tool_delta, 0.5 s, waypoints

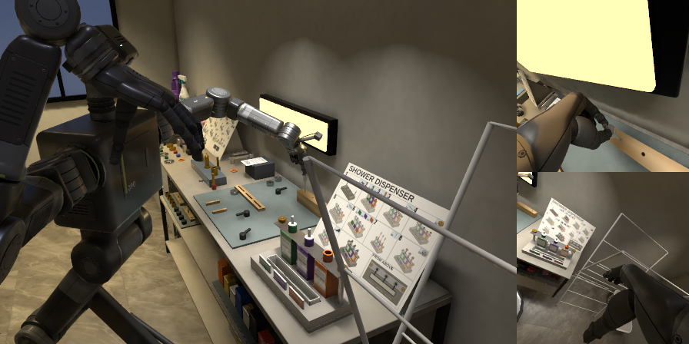R -159 187 551, 0 100 0, 97 0 24, 96, tips 15 -12 123, 21 106 124, 4 106 125, -13 107 122, -28 104 102. L 174 577 1450, 19 98 5, -21 9 -97, 0, tips 15 -35 125, 16 -55 126, 6 -43 74, -10 -40 66, -21 -39 59. Base. Camera 736, -1 37 93, 100 2 0

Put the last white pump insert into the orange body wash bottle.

R500500500t500500500 L504498481t502487495i503513495m500500495r500500495l501500496 B500500500
